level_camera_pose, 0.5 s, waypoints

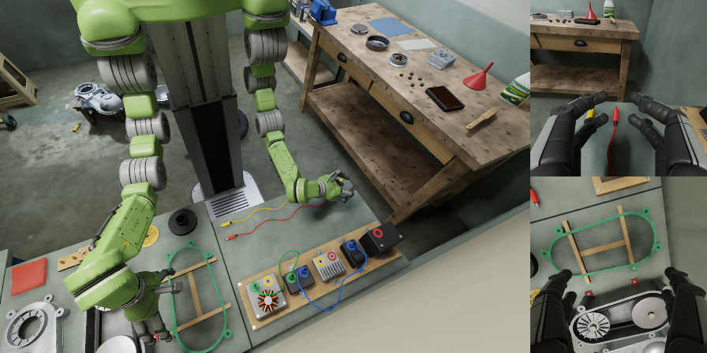R -235 670 63, 7 100 -5, 17 -6 -98, 126, tips 18 -74 147, 18 74 147, -18 74 147, -18 -74 147. L 335 758 472, 83 43 35, 41 -4 -91, 30, tips 18 23 147, 18 -23 146, -18 -23 147, -18 23 147. Base. Camera 830, 2 83 56, 100 -3 0
R441667266507600495517494402126t500500500i500500500m500500500r500500500 L584690368583543535541496409030t500500500i500500500m500500500r500500500 B500500500

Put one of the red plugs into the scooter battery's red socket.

L584691369584541536540499408030r500499500
